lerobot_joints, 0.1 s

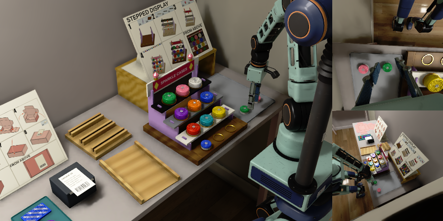R joints 40 24 5 122 -3 34 -50, 360 -231 85, 0 1 -100, -31 95 1, 53. Torso joints 346. Base. Camera -464 1112 1206, 56 -56 -61, -71 -70 -1
{"j1.pos": 39.7, "j2.pos": 24.3, "j3.pos": 5.2, "j4.pos": 121.6, "j5.pos": -3.2, "j6.pos": 34.4, "j7.pos": -50.2, "grip.pos": 39, "t1.pos": 346.0, "forward.pos": 0.0, "left.pos": 0.0, "turn_left.pos": 0.0}

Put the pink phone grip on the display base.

{"j1.pos": 42.5, "j2.pos": 29.2, "j3.pos": 5.3, "j4.pos": 113.0, "j5.pos": -4.2, "j6.pos": 37.8, "j7.pos": -55.5, "grip.pos": 39, "t1.pos": 346.0, "forward.pos": 0.0, "left.pos": 0.0, "turn_left.pos": 0.0}
